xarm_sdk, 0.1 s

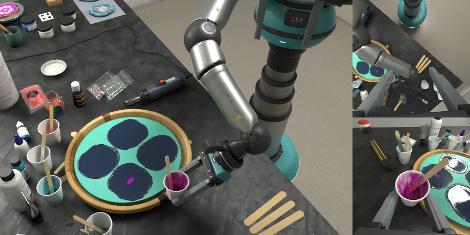R 580 -213 84, 39 -69 -61, -88 -48 -1, 48. L 398 -49 429, 0 0 -100, 0 100 0, 80. Camera 1021 -92 825, -66 -18 -73, -27 96 0
right.set_servo_cartesian([580.2, -212.9, 84.0, -179.1, -52.2, -61.8])
right.set_gripper_position(513)
left.set_servo_cartesian([397.9, -49.4, 428.7, 179.9, 0.0, -180.0])
left.set_gripper_position(850)

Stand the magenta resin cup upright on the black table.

right.set_servo_cartesian([590.7, -159.7, 79.5, -179.9, -53.1, -55.1])
right.set_gripper_position(501)
left.set_servo_cartesian([397.7, -49.6, 428.7, 179.9, 0.0, -180.0])
